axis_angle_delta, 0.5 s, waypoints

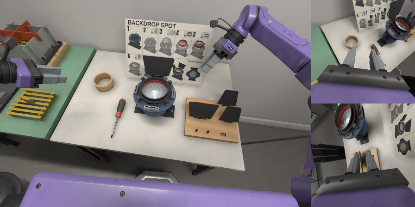R 564 -162 982, -34 54 -77, 90 -6 -43, 22. L 453 382 1013, 55 -53 -64, -70 -72 0, 42. Base. Head 4 59. Camera 118 5 1415, 51 4 -86, 8 -100 0

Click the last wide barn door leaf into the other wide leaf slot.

right position: -9.2 -3.3 -11.1; rotation: -0.86 0.28 0.42 6.0
left position: 0.0 0.0 0.0; rotation: 0.64 -0.01 0.77 0.1
base: 0.0 0.0 0.0
